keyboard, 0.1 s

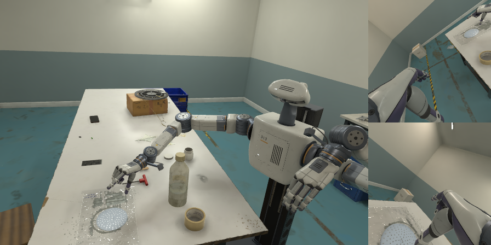R -246 683 838, -41 74 -54, -44 -67 -59, 75, tips 16 -15 122, 15 106 124, 6 43 74, -10 40 66, -21 39 60. L 377 461 567, 0 100 0, 89 0 45, 96, tips 15 12 123, 21 -105 124, 4 -106 125, -12 -107 122, -28 -104 102. Base. Camera 822, 2 38 92, 100 -6 0

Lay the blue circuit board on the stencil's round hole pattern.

R> r2 x3
